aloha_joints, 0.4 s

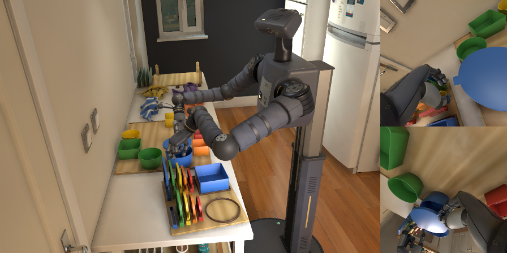R joints 25 46 -27 92 95 -77 111, 511 -179 115, 6 99 -9, 0 -9 -100, 0, tips 15 41 123, 20 53 126, 4 53 126, -12 47 122, -28 49 109. L joints 70 22 -87 107 34 -93 92, 520 24 122, 0 0 -100, -99 -16 0, 31, tips 15 -24 124, 24 -70 125, 6 -70 125, -10 -40 66, -22 -39 59. Torso joints 786. Base. Camera 563 1279 894, -7 -89 -45, -99 11 -5
[1.220, 0.381, -1.522, 1.864, 0.590, -1.621, 1.612, 0.33, 0.015, -0.024, 0.124, 0.024, -0.070, 0.125, 0.006, -0.070, 0.125, -0.010, -0.040, 0.066, -0.022, -0.039, 0.059, 0.440, 0.795, -0.479, 1.600, 1.655, -1.335, 1.930, 0.00, 0.015, 0.041, 0.123, 0.020, 0.053, 0.126, 0.004, 0.053, 0.126, -0.012, 0.047, 0.122, -0.028, 0.049, 0.109, 0.786, 0.000, 0.000, 0.000]

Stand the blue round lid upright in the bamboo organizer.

[1.267, 0.449, -1.446, 1.905, 0.688, -1.624, 1.534, 0.30, 0.015, -0.027, 0.124, 0.023, -0.068, 0.125, 0.006, -0.069, 0.125, -0.010, -0.040, 0.066, -0.021, -0.039, 0.060, 0.481, 0.821, -0.467, 1.678, 1.640, -1.348, 1.976, 0.00, 0.018, 0.078, 0.102, 0.019, 0.026, 0.110, 0.005, 0.039, 0.118, -0.012, 0.047, 0.122, -0.028, 0.049, 0.109, 0.786, 0.000, 0.000, 0.000]
